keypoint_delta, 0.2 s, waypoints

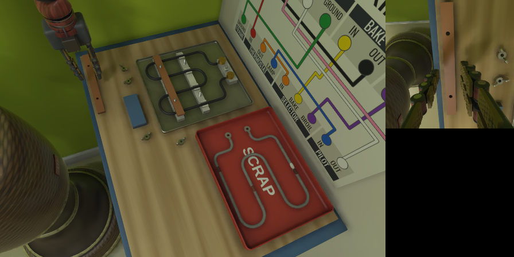R -274 583 467, 0 100 0, 93 0 37, 36. Camera 651, 6 89 44, 100 -7 0

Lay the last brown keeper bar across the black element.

R499516499
